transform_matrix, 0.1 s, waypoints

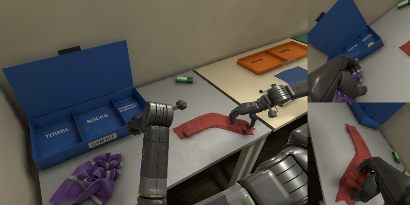R 407 -95 28, 0 0 -100, 77 64 0, 65, tips 15 7 124, 21 87 126, 4 87 125, -12 88 122, -27 88 109. L 435 403 192, 0 0 -100, -100 -9 0, 51, tips 15 -14 124, 21 -80 125, 4 -80 126, -12 -81 121, -28 -83 109. Base. Camera -42 607 777, 69 -35 -64, -47 -88 -3
right matrix: -0.638 0.770 -0.001 0.407 0.770 0.638 -0.004 -0.095 -0.002 -0.003 -1.000 0.028; gripper: 0.065; thumb: 0.015 0.007 0.124; index: 0.021 0.087 0.126; middle: 0.004 0.087 0.125; ring: -0.012 0.088 0.122; little: -0.027 0.088 0.109
left matrix: 0.088 -0.996 0.004 0.435 -0.996 -0.089 -0.004 0.403 0.004 -0.004 -1.000 0.192; gripper: 0.051; thumb: 0.015 -0.014 0.124; index: 0.021 -0.080 0.125; middle: 0.004 -0.080 0.126; ring: -0.012 -0.081 0.121; little: -0.028 -0.083 0.109
base: 0.000 0.000 0.000

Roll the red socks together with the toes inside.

right matrix: -0.654 0.756 0.001 0.407 0.756 0.654 -0.003 -0.096 -0.003 -0.001 -1.000 0.021; index: 0.021 0.086 0.126; ring: -0.012 0.088 0.121; little: -0.027 0.089 0.109
left matrix: 0.089 -0.996 0.005 0.434 -0.996 -0.089 -0.004 0.404 0.004 -0.004 -1.000 0.192; thumb: 0.015 -0.013 0.124
base: 0.000 0.001 0.000
